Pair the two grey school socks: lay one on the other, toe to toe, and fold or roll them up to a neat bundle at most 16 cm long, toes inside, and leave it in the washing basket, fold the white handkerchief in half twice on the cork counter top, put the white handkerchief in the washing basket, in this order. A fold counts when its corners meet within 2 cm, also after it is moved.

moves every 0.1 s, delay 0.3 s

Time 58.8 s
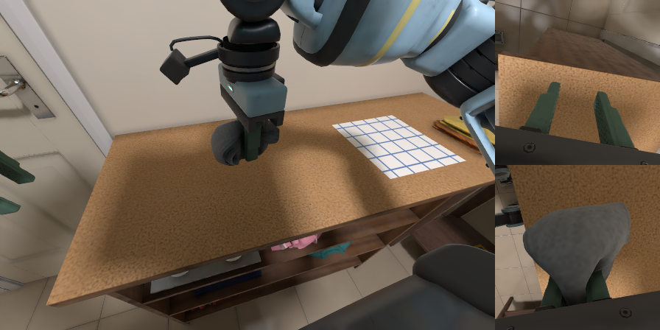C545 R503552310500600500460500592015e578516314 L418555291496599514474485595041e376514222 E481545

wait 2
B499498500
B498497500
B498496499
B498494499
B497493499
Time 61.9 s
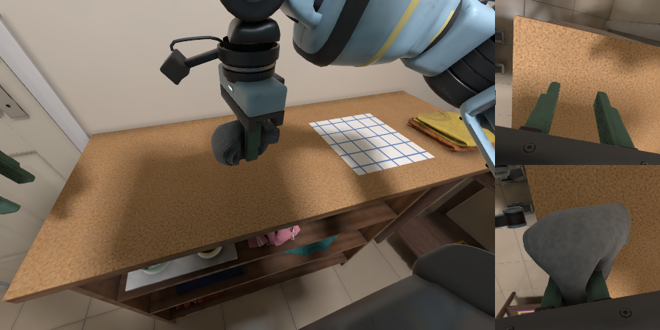C545 R503552310500600500460500592015e579516314 L418555291496599514474485595041e376514222 E481545

B496492499
B496492499
B496491499
B495491499
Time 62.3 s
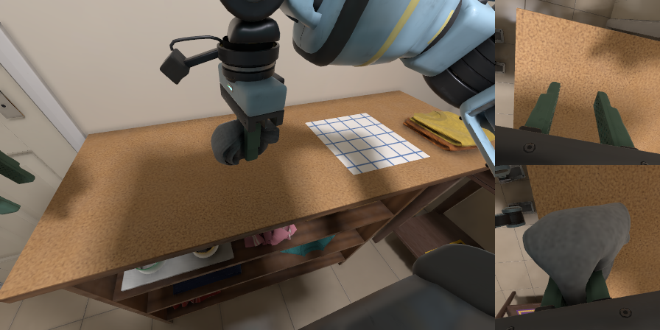C545 R503552310500600500460500592015e579516314 L418555291496599514474485595041e377514222 E481545

B495491499
B496491499
B496491499
B496491499
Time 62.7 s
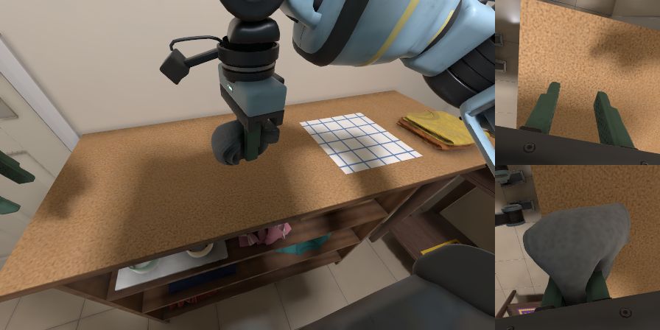C545 R503552310500600500460500592015e579516314 L418555291496599514474485596041e376514222 E481545

B496492500
B496493500
B496493499
B497494499
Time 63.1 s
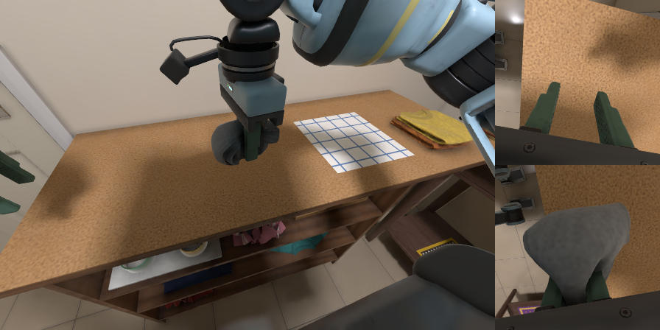C545 R503552310500600500460500592015e579516314 L418555291496599514474485595041e376514222 E481545

B498495500
B498497500
B499498499
hold
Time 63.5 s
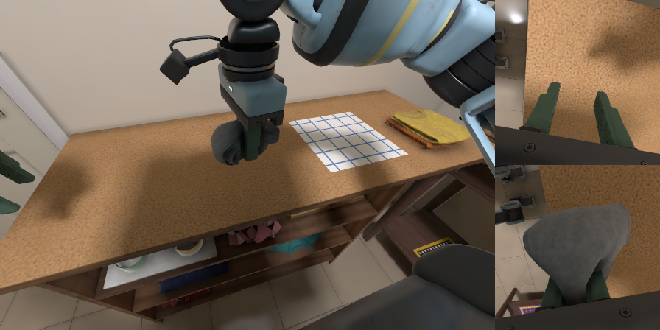C545 R503552310500600500460500592015e578516314 L418555291496599514474485595041e376514222 E481545

hold
B499499500
B498497500
B498496500
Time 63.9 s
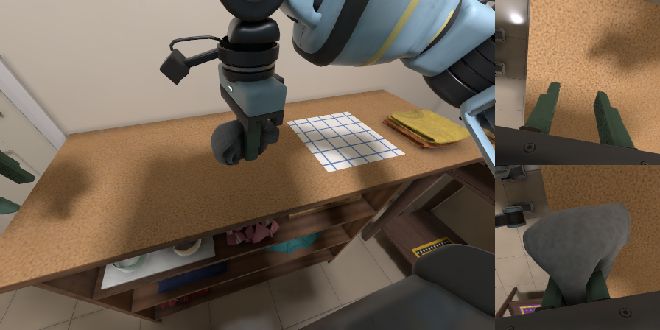C545 R503552310500600500460500592015e578516314 L418555291496599514474485595041e376514222 E481545

B498495500
B497494500
B497493499
B496493499
